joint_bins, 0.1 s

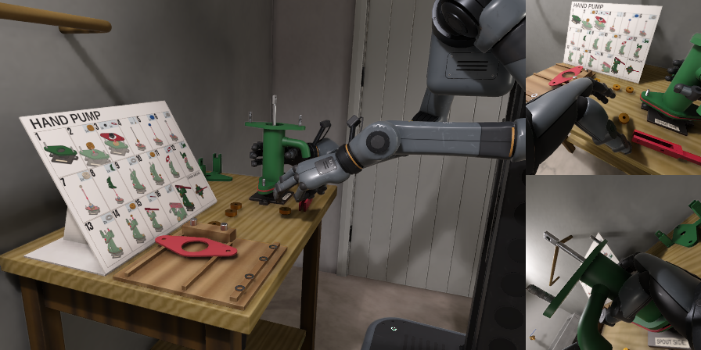R joints 6 9 -51 84 -10 12 111, 476 172 119, -4 100 4, 100 4 0, 75, tips 17 1 123, 28 93 125, 6 92 125, -17 93 121. L joints -50 8 -10 136 0 -35 58, 364 268 58, 43 -47 -77, -73 -68 0, 90, tips 17 6 124, 28 -100 125, 6 -100 124, -13 -40 67. Torso joints 651. Base. Camera 98 1086 326, 39 -88 -26, -91 -41 1

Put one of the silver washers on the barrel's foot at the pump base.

128 131 128 130 128 129 129 201 128 128 128 128 128 128 128 128 128 128 128 128 128 128 128 128 128 128 128 239 128 128 128 128 128 128 128 128 128 128 128 128 128 128 128 128
